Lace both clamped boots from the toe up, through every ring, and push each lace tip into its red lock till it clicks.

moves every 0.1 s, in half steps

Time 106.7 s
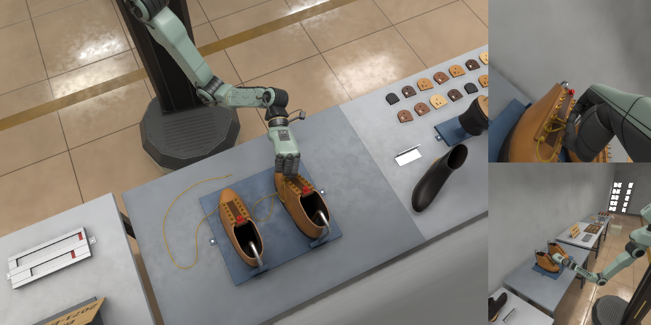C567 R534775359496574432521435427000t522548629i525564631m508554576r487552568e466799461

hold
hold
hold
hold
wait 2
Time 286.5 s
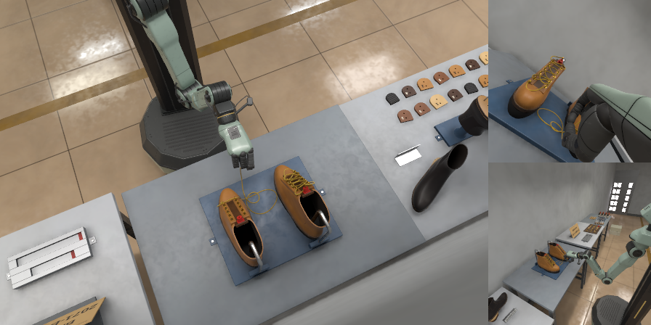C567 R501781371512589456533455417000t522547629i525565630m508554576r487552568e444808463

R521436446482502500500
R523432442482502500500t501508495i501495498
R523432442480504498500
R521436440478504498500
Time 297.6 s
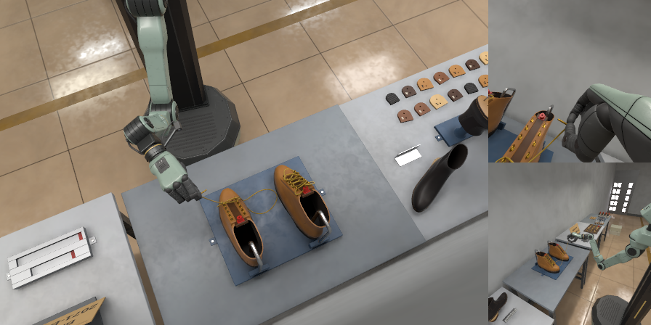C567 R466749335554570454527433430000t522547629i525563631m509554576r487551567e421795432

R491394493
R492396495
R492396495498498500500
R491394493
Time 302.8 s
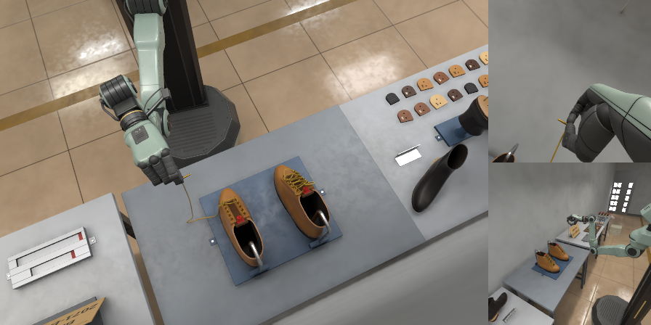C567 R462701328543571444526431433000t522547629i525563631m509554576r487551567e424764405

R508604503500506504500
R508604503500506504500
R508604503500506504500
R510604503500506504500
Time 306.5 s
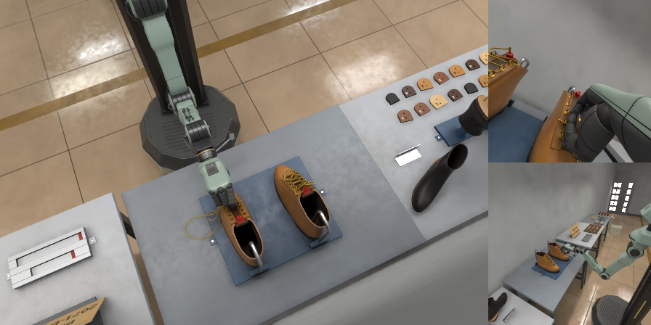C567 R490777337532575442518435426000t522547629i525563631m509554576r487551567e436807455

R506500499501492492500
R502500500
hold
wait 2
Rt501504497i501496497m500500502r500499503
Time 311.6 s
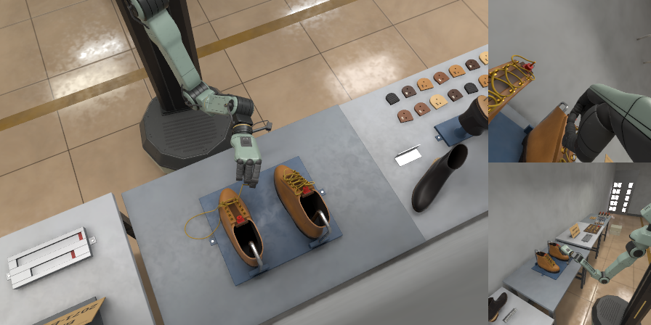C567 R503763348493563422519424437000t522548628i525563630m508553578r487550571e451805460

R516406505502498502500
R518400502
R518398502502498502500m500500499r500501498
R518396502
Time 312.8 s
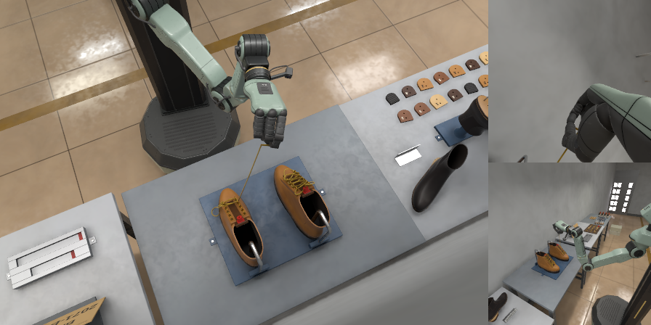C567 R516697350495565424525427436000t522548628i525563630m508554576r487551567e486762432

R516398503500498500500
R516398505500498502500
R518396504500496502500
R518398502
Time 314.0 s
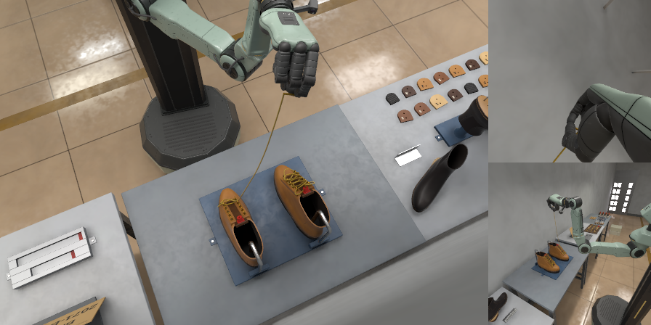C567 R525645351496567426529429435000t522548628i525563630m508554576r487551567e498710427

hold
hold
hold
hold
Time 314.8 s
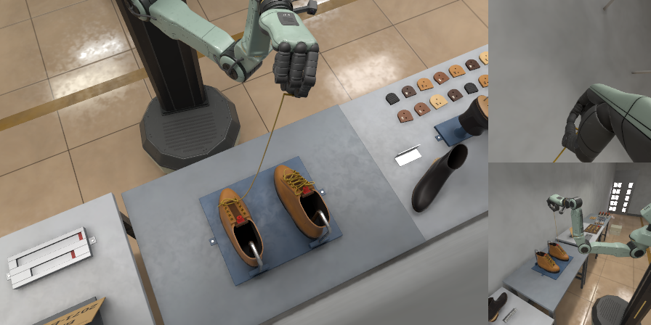C567 R525645351496566425529429436000t522548628i525563630m508554576r487551567e498711427

hold
hold
hold
hold
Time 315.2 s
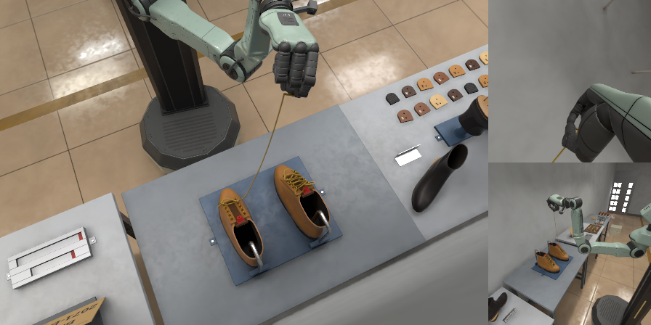C567 R525645351496566425529429436000t522548628i525563630m508554576r487551567e498711427

hold
hold
hold
hold
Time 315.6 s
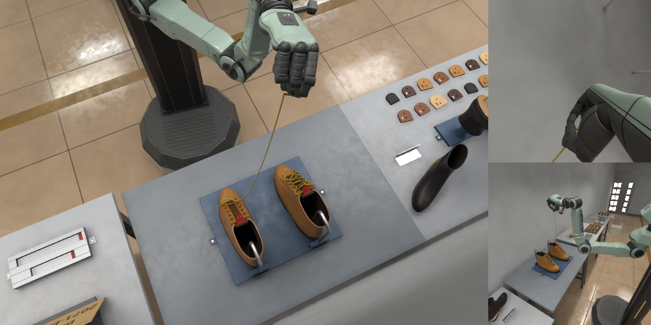C567 R525645351496566425529429436000t522548628i525563630m508554576r487551567e498711427

hold
R498518498
R494540497500500498500
R491558493498500496500
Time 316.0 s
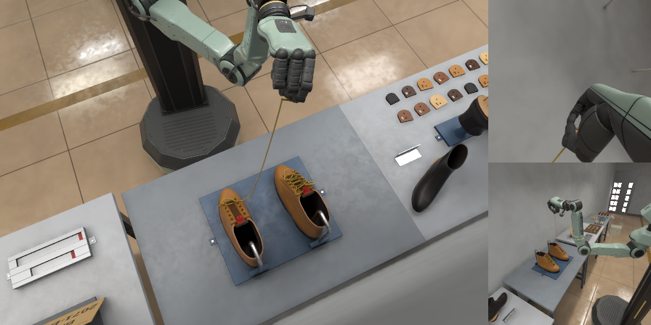C567 R524651351497566425528428436000t522548628i525563630m508554576r487551567e497716426

R489570493497498494500
R487584493497498494500
R485594491497500494500
R485598491497500494500
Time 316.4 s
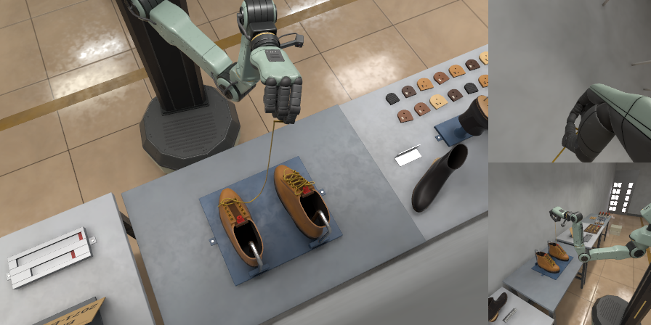C567 R521670349501564423525425439000t522548628i525563630m508554576r487551567e494736425

R485600491497498494500
R483600491497498492500
R483600489497498492500
R485600491497498494500
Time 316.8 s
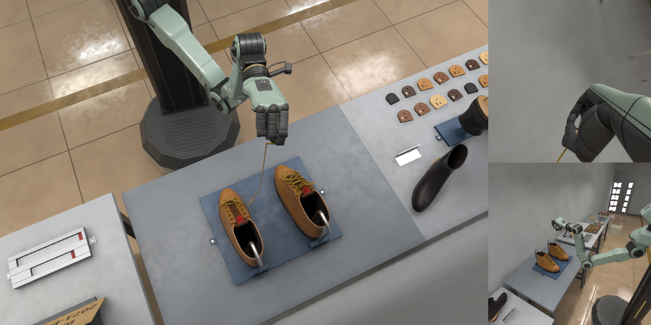C567 R519690347506562422523423441000t522548628i525563630m508554576r487551567e485759428

R485600491496500494500
R485600491495500492500
R485600491497498492500
R483598491497498494500
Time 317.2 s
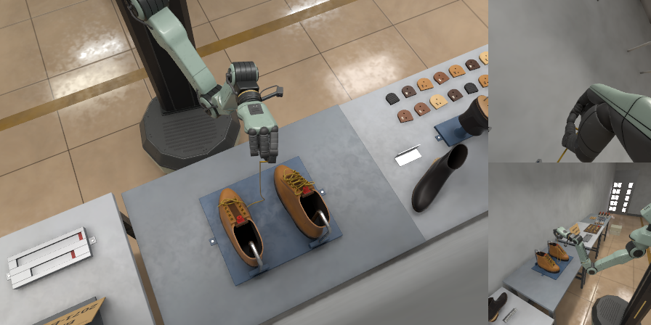C567 R516712345510559420519420443000t522548628i525563630m508554576r487551567e473779436

R483600491497498494500
R485600491496498494500
R485600491495498492500
R485600491497498492500
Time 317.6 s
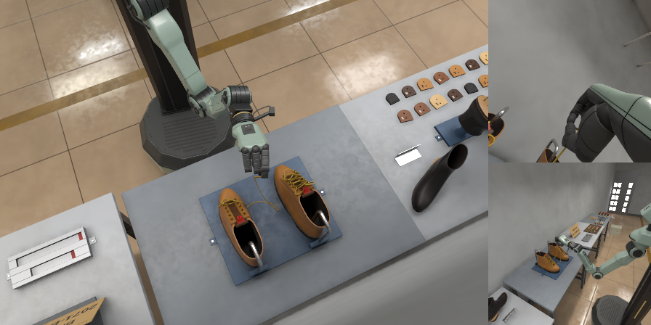C567 R512737343515555418515417446000t522548628i525563630m508554576r487551567e460795446

R485600491497500494500
R481594490493500493500
R477582488491500489500
R467560485487504485500
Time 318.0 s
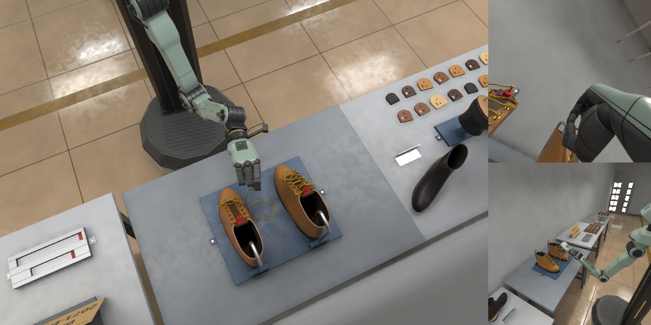C567 R507756340518550415508413451000t522548628i525563630m508554576r487551567e449805457

R458538481480506482500
R456524482478506480500
R456516482480506482500
R461512485487504489500
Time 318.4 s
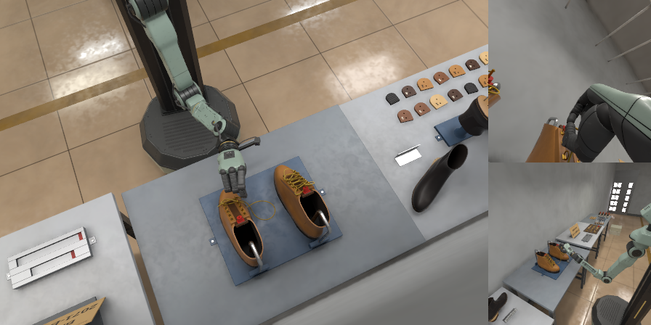C567 R499760336520535409495407463000t522548628i525563630m508554576r487551567e441809462

R467514487
R471514488498502498500
R473512490
R486506495
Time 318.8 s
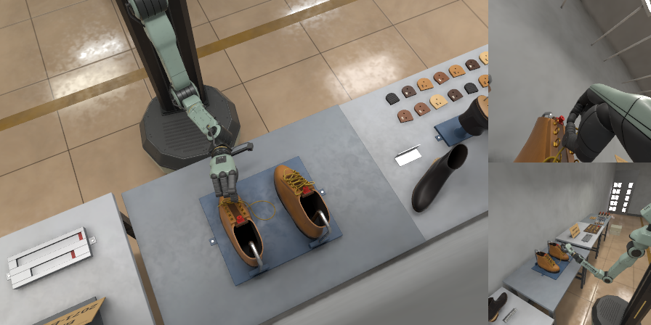C567 R492763334520532407493406466000t522548628i525563630m508554576r487551567e438810464

R496500498
hold
hold
R496504502505490494500
R494510504511480485500
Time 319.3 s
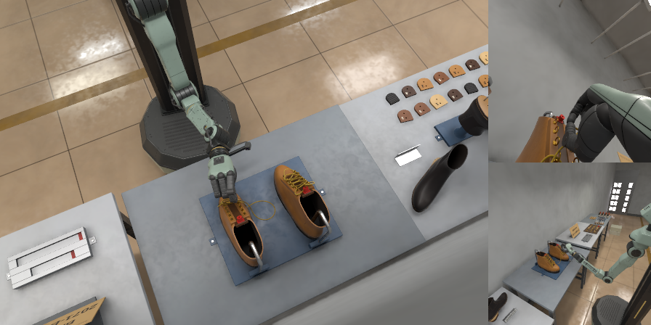C567 R491764334526534410491408463000t522548628i525563630m508554576r487551567e437810464

R495510506511478483500
R495508506509480485500
R496508504509482485500
R496508504509482485500
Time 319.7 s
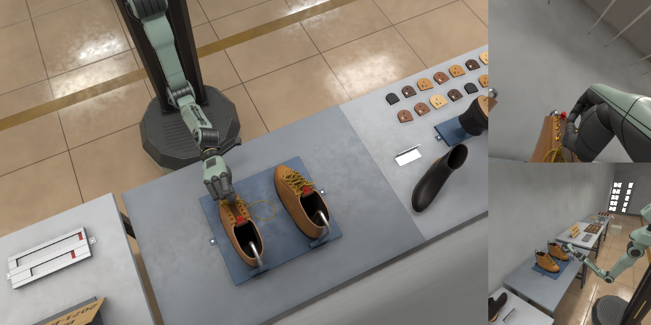C567 R491766335541536416487411456000t522548628i525563630m508554576r487551567e434811465

R496508504507482487500
R496508502507484487500
R496508502509484487500
R496508504509482487500
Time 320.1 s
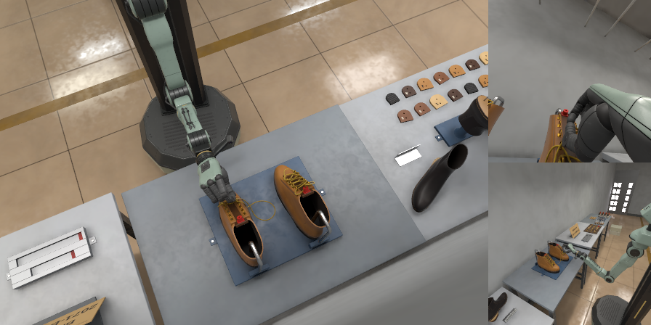C567 R491768337557536426485416448000t522548628i525563630m508554576r487551567e431811466

R496506504507482487500
R496508504507484487500
R496510502509482485500
R498512502509482485500
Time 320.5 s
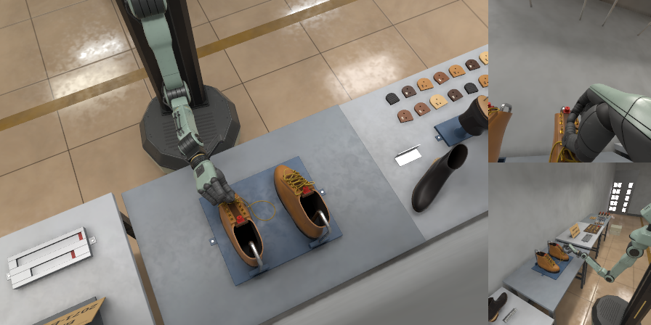C567 R490770338569534436484421441000t522548628i525563630m508554576r487551567e429811465

R496512502509482485500
R496514502507486489500
R498514498
R500510498500498498500
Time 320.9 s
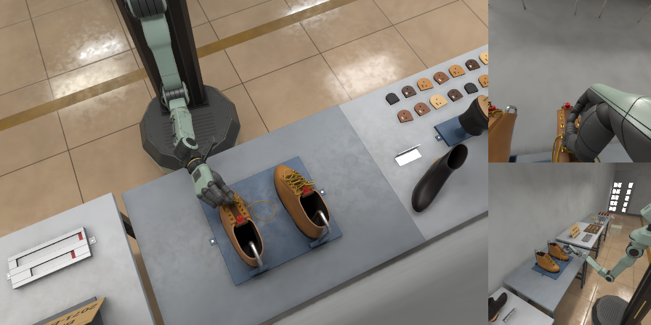C567 R490773338576531443484424437000t522548628i525563630m508554576r487551567e428811465

hold
hold
R500500498
R498502498
R496502496
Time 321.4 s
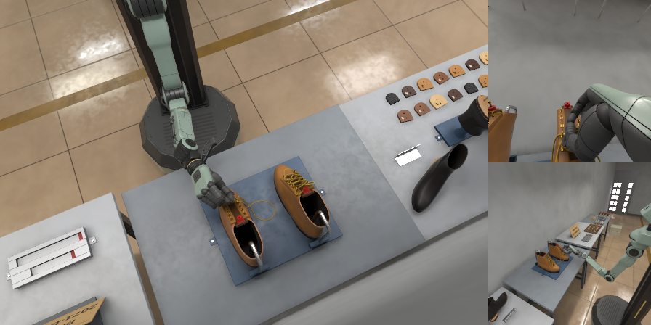C567 R490773338576531443484424437000t522548628i525563630m508554576r487551567e428811465

R496502496
R496502496
R496504496
R496502496
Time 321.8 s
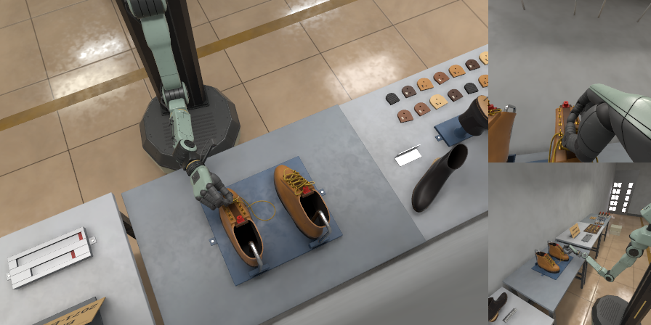C567 R489774337576531443484424437000t522548628i525563630m508554576r487551567e428811465

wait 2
R500500500
hold
R500500500500500502500
R500502498501506508500
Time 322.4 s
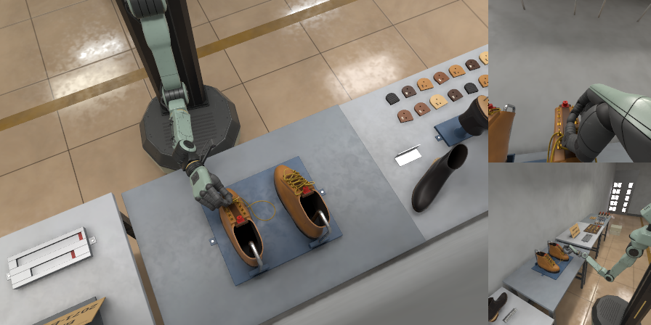C567 R488774337576531443484424437000t522548628i525563630m508554576r487551567e428811464

R498502498501514514500
R498504498500516518500
R498504498500516518500
R498502498500516518500
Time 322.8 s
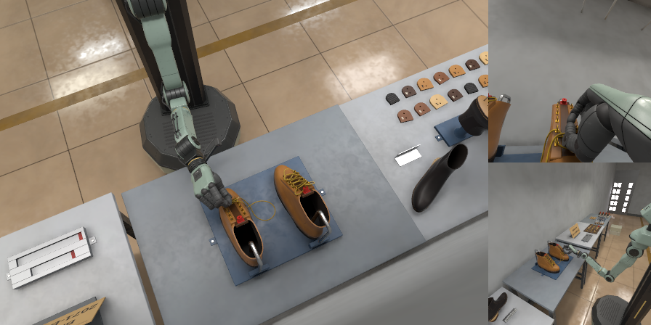C567 R488775336567539437486423438000t522548628i525563630m508554576r487551567e429811465

R498502496500518520500
R498502496500520522500
R496502498500520522500
R494500499500520522500
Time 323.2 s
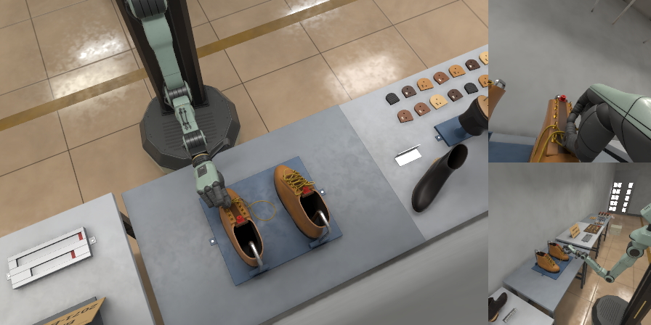C567 R487776335551548428490421440000t522548628i525563630m508554576r487551567e431811466

R494500497499516516500
R498500498501508508500
hold
hold
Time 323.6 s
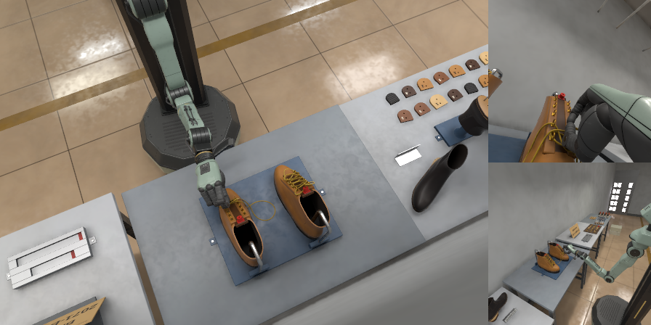C567 R485776335539552424492420440000t522548628i525563630m508554576r487551567e432811465

hold
Rt501503498i501497498m500500502r500499503
Rt501498499i500503499m500499505r500498506
Rt500495500i499507500m500499511r500496509
Rt500495501i499507501m500501509r500497508
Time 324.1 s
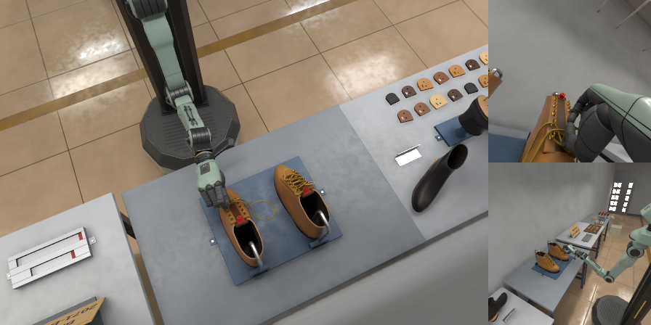C567 R485776334539552424492420440000t523546627i525566630m508552581r487549573e432811465

Ri499506501m500501505r500500507
R500498500m500500503r500501504
R499492506i499503501m500500502
R495486512m500500502
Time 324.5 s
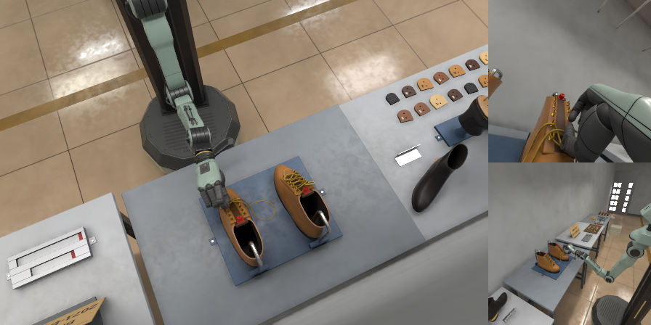C567 R485775335539552424492420441001t522542629i524571631m508553588r487548580e432811466

R489486513502494504500i500500501m500499502
R485486509507486507500i500499500
R482492502511482509500
R482498496511478509500
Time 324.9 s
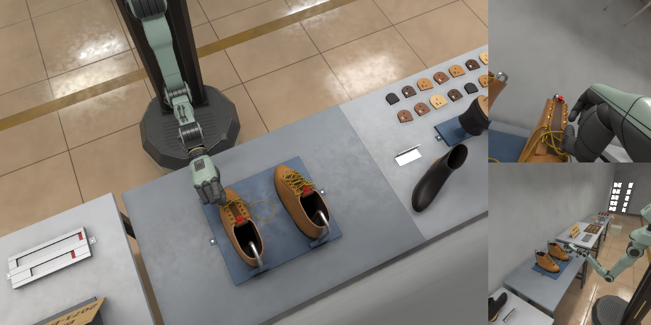C567 R482773337543558430501423437000t522542629i524571631m508552590r487548580e430811464

R481502492511476511500
R483504487513476513500
R491506487511478511500
R497510486509482507500
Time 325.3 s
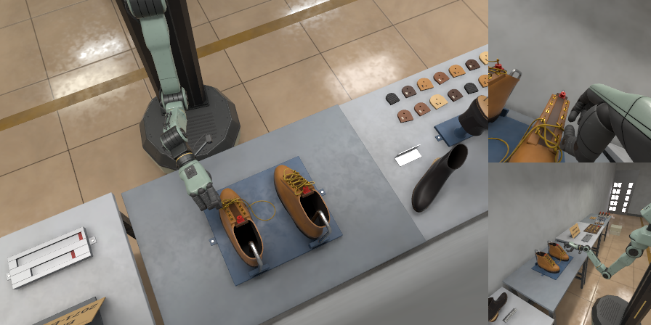C567 R479774335548567444519429432000t522542629i524571631m508552590r487548580e428808455

R501508490506488503500
hold
R500500500
hold
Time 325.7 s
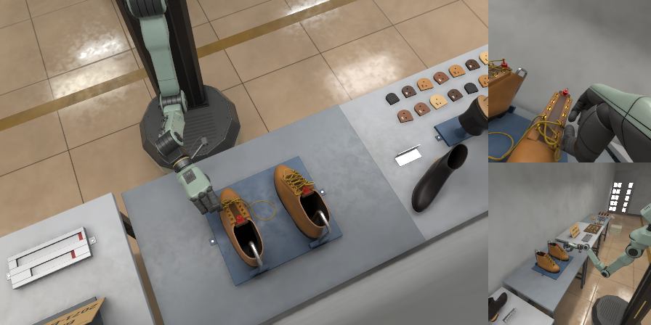C567 R479775334550569448524431432000t522542629i524571631m508552590r487548580e427807452

hold
R500504498510506495500
R500506496523510488500
R500504496529512484500
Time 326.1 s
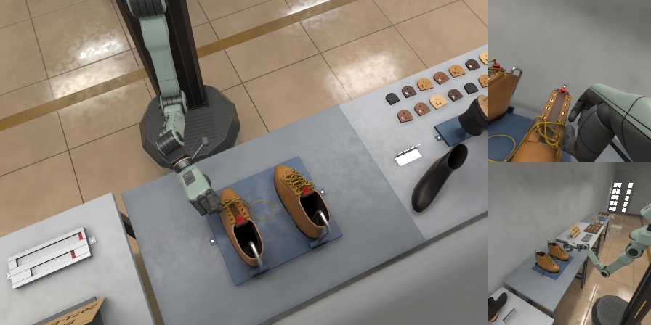C567 R479776334552572454516438423000t522542629i524571631m508552590r487548580e428806451

R498506496529512484500
R500508496525510486500
R503510494521508488500
R505510494513506493500
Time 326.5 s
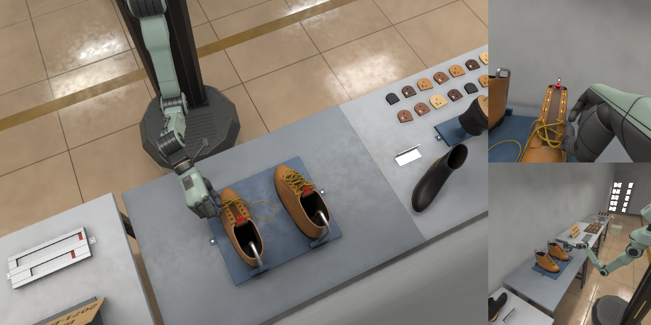C567 R480779333557573463505452412000t522542629i524571631m508552590r487548580e429805448

R506508496
R504506498
hold
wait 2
Rt500502500i501497500
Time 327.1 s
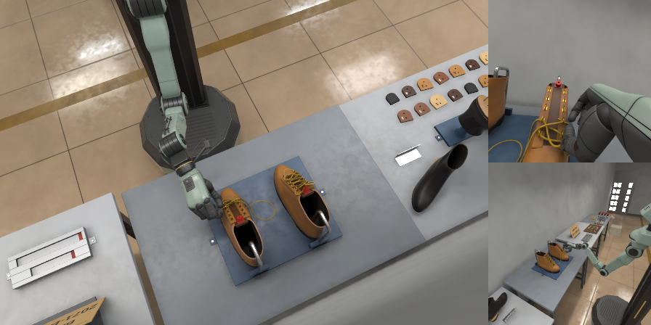C567 R480780333557574463504453412000t522542629i524571631m508552590r487548580e429804448

Rt500505500i501494500
hold
Rt500504500i501494499
Rt500504500i501495499
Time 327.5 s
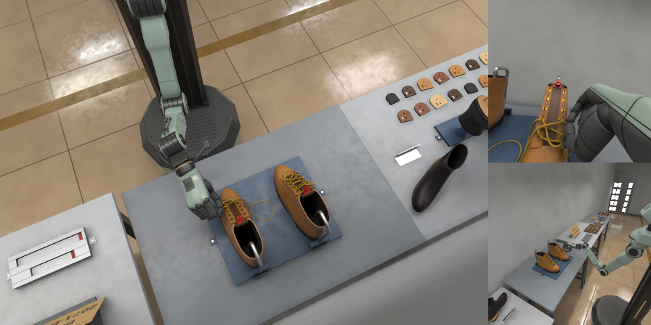C567 R480779333557574463504453412000t522547629i525567632m508552590r487548580e429804448

Rt500501500i500498499
R498500502t500501499i500495498m500500499r500500499
R492502499t500503497i501493496m500500496r500500497
R484502495r500500496
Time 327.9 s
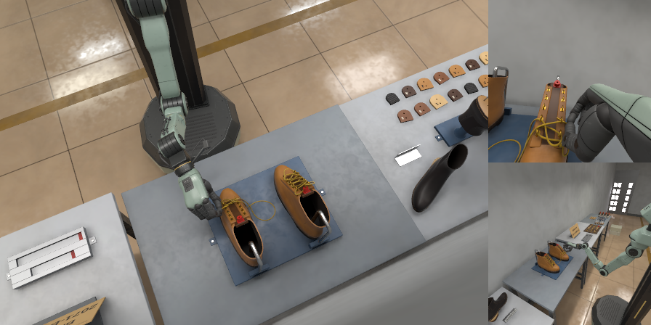C567 R479780332557574463504453412000t522548628i525564631m508552587r487548578e429804448

R477500494t500502499i500497498m500500496
R474496496m500500496r500500496
R472488500m500500496
R472476504m500500496r500500497
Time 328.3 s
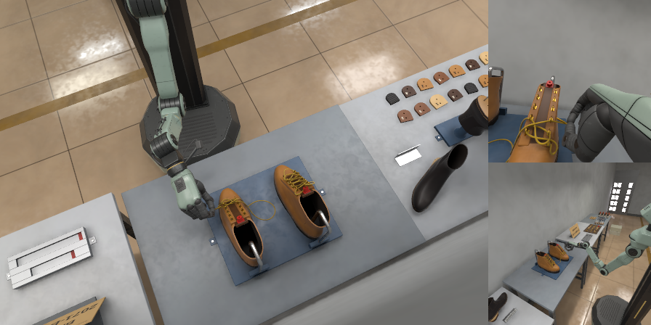C567 R473778332557574463504453412000t522548628i525564631m508552582r487548573e427804447

R475466508r500501498
R481466508
R490482505
hold
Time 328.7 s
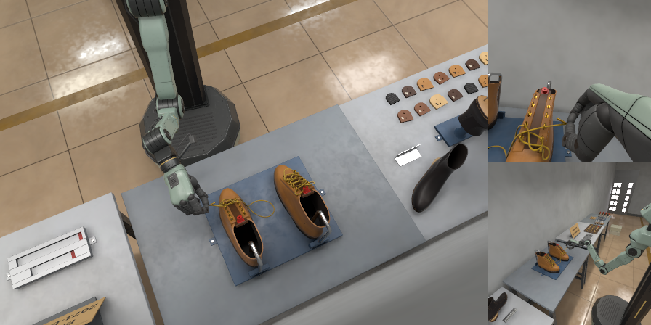C567 R470773333557574463504453412000t522548628i525564631m508552581r487549572e425803445

hold
hold
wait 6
R498474496498498502500
R494446495496496502500
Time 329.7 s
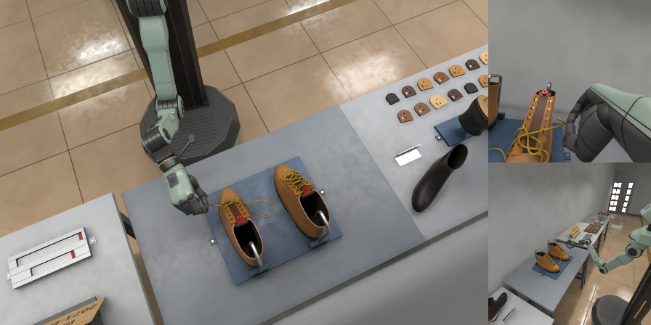C567 R469769333556574463505452413000t522548628i525564631m508552581r487549572e425802443

R492426495496496502500i501497498m500501499r500501499
R491416493494496503500
R491406491492494503500
R489402491492494503500
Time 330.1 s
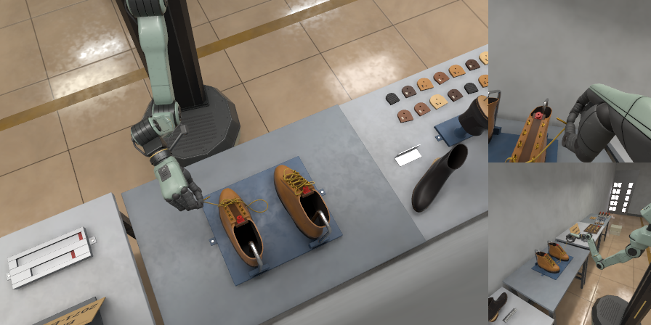C567 R468750331557573461510448415000t522548628i525564631m508553580r487550571e425795432

R489400491492494503500
R489402491492494503500
R489402491492494503500
R489402491492496501500
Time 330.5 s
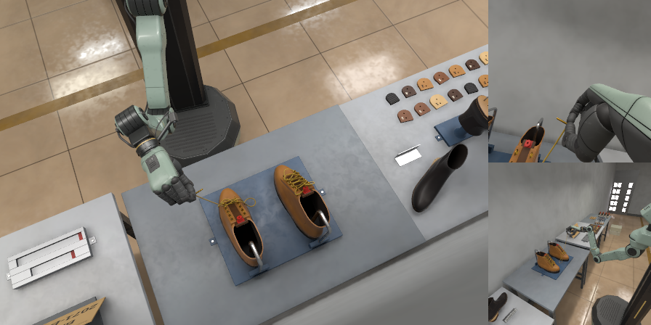C567 R465727329557572460514443419000t522548628i525564631m508553580r487550571e423782418

R491402493492496501500
R489402493490494503500
R489400491490494503500
R489402491492494503500
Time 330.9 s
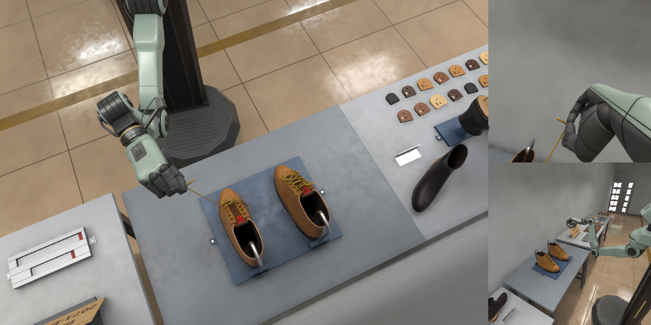C567 R463708327557570457518439423000t522548628i525564631m508553580r487550571e421767406

R491402491492494503500
R489402491490496501500
R489402493490496501500
R489402491492494503500
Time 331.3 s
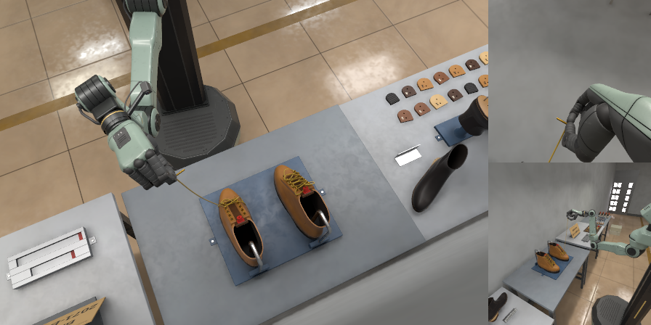C567 R461683325558568456523434429000t522548628i525564631m508553580r487550571e418749398

R491402491492494503500
R489406493492496503500
R491416493492496501500t500504498i500496498m500500499r500500499
R494426495492496501500i500495498m500500498r500501498
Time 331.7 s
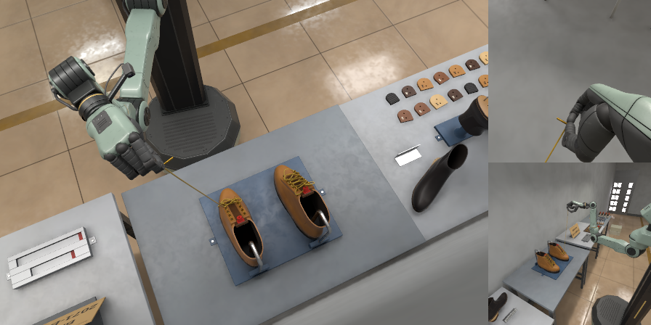C567 R459663323558567455528431433000t522548628i525564631m508553579r487550570e415731393

R494442495494498501500t501505497i501495497m500501497r500501497
R496456496496498500500t501504498
R498476498t501503499i501497498m500500499r500500499
Rt500503499m500499501r500499501
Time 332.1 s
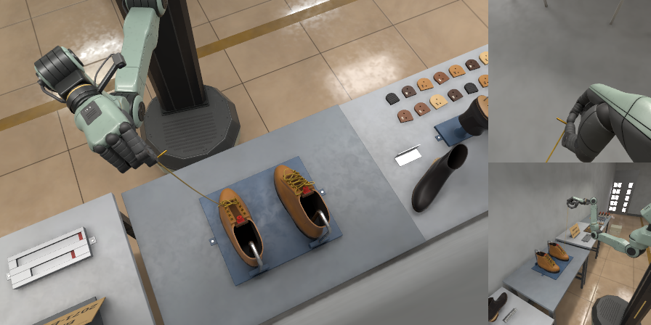C567 R458655322559567454529430435000t522548629i525564631m508554577r487551568e413721392

Rm500499502r500499502
R500500500m500500502
hold
hold
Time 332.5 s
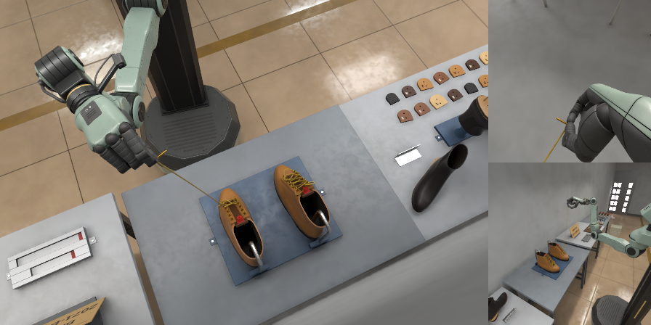C567 R458655322559566454529429435000t522548629i525564631m508553579r487550570e413722392

hold
hold
hold
hold
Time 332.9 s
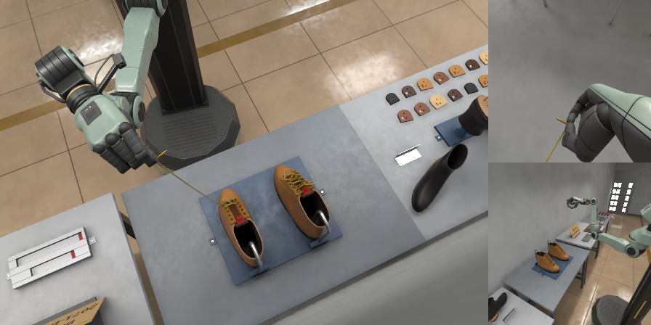C567 R458655322559566454529429435000t522548629i525564631m508553579r487550570e413722392

hold
hold
hold
hold
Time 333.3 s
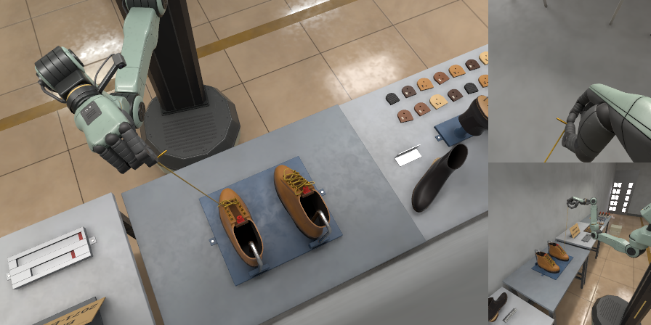C567 R458655322559566454529429435000t522548629i525564631m508553579r487550570e413722392

hold
hold
R502518500498502502500
R504540502498504504500
